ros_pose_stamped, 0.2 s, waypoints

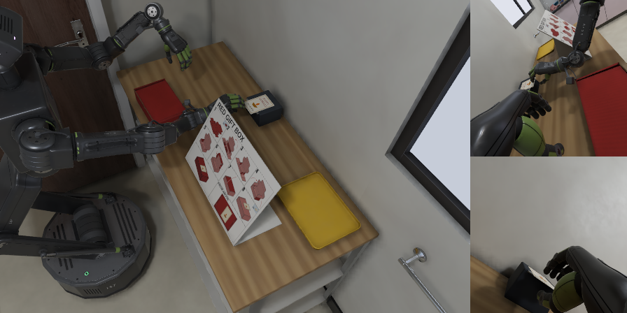R 754 -58 84, 84 -3 -54, 54 0 84, 30, tips 15 24 125, 21 69 125, 4 70 125, -13 70 122, -27 72 109. L 591 193 172, 2 -6 -100, -40 91 -7, 60, tips 15 -9 124, 21 -84 125, 4 -85 125, -13 -85 121, -28 -87 109. Base. Camera 224 -1043 1188, 29 54 -79, 90 -44 3
right_pose: {position: {x: 0.7536, y: -0.0576, z: 0.0837}, orientation: {x: 0.626, y: 0.613, z: 0.332, w: 0.349}}
right_gripper: {position: 0.0301}
right_thumb: {thumb_x: 0.0149, thumb_y: 0.0243, thumb_z: 0.1245}
right_index: {index_x: 0.0211, index_y: 0.0692, index_z: 0.1252}
right_middle: {middle_x: 0.0041, middle_y: 0.0697, middle_z: 0.1248}
right_ring: {ring_x: -0.0127, ring_y: 0.0695, ring_z: 0.1218}
right_little: {little_x: -0.0273, little_y: 0.0722, little_z: 0.1092}
left_pose: {position: {x: 0.5915, y: 0.1930, z: 0.1725}, orientation: {x: -0.207, y: 0.978, z: -0.034, w: 0.004}}
left_gripper: {position: 0.0602}
left_thumb: {thumb_x: 0.0154, thumb_y: -0.0092, thumb_z: 0.1238}
left_index: {index_x: 0.0210, index_y: -0.0843, index_z: 0.1254}
left_middle: {middle_x: 0.0041, middle_y: -0.0845, middle_z: 0.1251}
left_ring: {ring_x: -0.0125, ring_y: -0.0848, ring_z: 0.1213}
left_little: {little_x: -0.0275, little_y: -0.0867, little_z: 0.1090}
base: {forward: 0.0000, left: 0.0000, turn_left: 0.000}

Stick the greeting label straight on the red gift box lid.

right_pose: {position: {x: 0.7660, y: -0.0587, z: 0.0801}, orientation: {x: 0.626, y: 0.613, z: 0.332, w: 0.349}}
right_gripper: {position: 0.0305}
right_thumb: {thumb_x: 0.0148, thumb_y: 0.0240, thumb_z: 0.1246}
right_index: {index_x: 0.0211, index_y: 0.0697, index_z: 0.1252}
right_middle: {middle_x: 0.0041, middle_y: 0.0696, middle_z: 0.1247}
right_ring: {ring_x: -0.0127, ring_y: 0.0694, ring_z: 0.1219}
right_little: {little_x: -0.0272, little_y: 0.0728, little_z: 0.1091}
left_pose: {position: {x: 0.5913, y: 0.1929, z: 0.1729}, orientation: {x: -0.206, y: 0.978, z: -0.034, w: 0.004}}
left_gripper: {position: 0.0604}
left_thumb: {thumb_x: 0.0155, thumb_y: -0.0091, thumb_z: 0.1238}
left_index: {index_x: 0.0209, index_y: -0.0845, index_z: 0.1254}
left_middle: {middle_x: 0.0042, middle_y: -0.0842, middle_z: 0.1251}
left_ring: {ring_x: -0.0125, ring_y: -0.0850, ring_z: 0.1213}
base: {forward: 0.0002, left: -0.0001, turn_left: 0.000}
